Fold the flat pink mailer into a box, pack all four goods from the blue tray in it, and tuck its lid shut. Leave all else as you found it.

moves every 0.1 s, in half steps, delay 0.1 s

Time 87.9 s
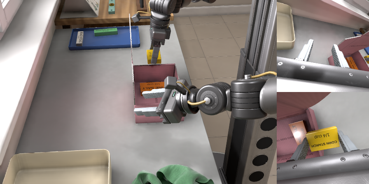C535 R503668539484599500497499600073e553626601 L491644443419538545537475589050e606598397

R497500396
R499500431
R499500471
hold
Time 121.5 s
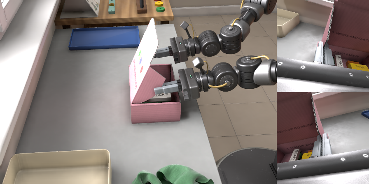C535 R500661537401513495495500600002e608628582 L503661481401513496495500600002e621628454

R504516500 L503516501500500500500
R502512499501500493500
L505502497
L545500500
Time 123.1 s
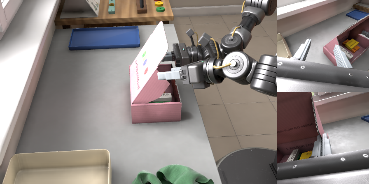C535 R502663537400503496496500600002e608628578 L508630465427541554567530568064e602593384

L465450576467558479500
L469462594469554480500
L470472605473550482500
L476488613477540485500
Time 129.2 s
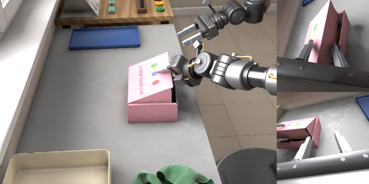C535 R530655555410540483482500598060e630621615 L513664509447555564573568502051e584610413

L506500499498502465520
L505500497497502477500
L502498499499500489500
hold
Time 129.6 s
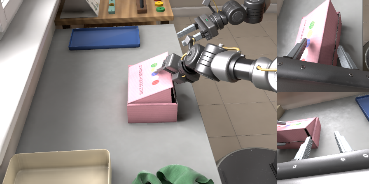C535 R529655555410540484482500598060e630621615 L514665509462566564587550500080e577606413

L503502501
L516508501499500494500
L527518500499502489500
L529528499500502482500
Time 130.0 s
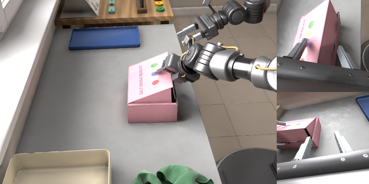C535 R529655555410540484482500598060e630621615 L516665509464568564588547501081e577607413

L521536498499500480500
L512536501499500480500
L507532501499500480500
L504522500500500487500
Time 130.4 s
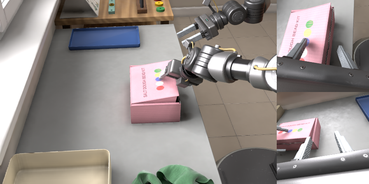C535 R529655555410540484482500598060e630621615 L519671509471571564593537500080e576607415

L502514499
L502510499
L502506499499500498500
hold
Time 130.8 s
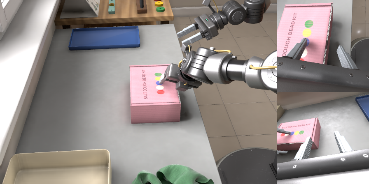C535 R529655555410540483482500598060e630621615 L520674509475572565595532500081e574607416

hold
L504470487498498501500
L509440473496498504500e500474455
L515432450491496509500
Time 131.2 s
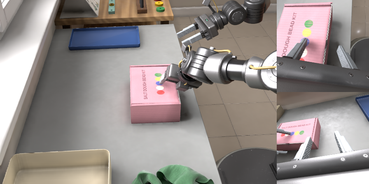C535 R529655555410540483482500598060e630621615 L520673508475573564595532500080e575607415

L524446432488496513500
L526456422487494513500
L525458420488494515500
L525460420488494515500
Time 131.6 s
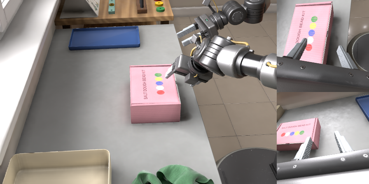C535 R529655555410540483482500598060e630622615 L524661495468575557592539501080e579600402

L525464425487496513500
L516476452
L506490481497498504500
hold
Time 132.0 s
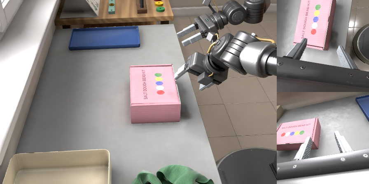C535 R530655554410540483482500598060e630621615 L529654481459576550588547500080e588594390

hold
hold
hold
hold
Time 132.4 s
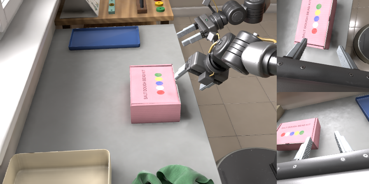C535 R529655555410540484482500598060e630621615 L529654481459576550588547500080e588594390

L502500499
hold
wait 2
R502498499
hold
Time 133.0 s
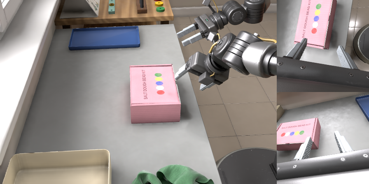C535 R529655555410540484482500598060e630621615 L529654481459576550588547500080e588594390

hold
hold
hold
hold
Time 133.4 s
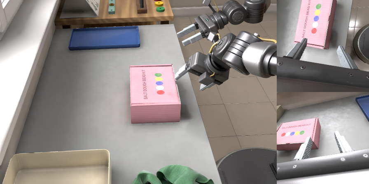C535 R530655554410540483482500598060e631621615 L529654481459576550588547500080e588594390

hold
hold
hold
hold
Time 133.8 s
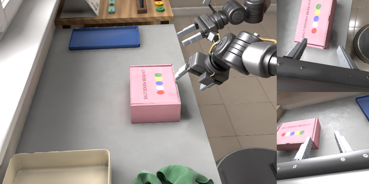C535 R530655554410540484482500598060e631621615 L529654481459576550588547500080e588594390

done
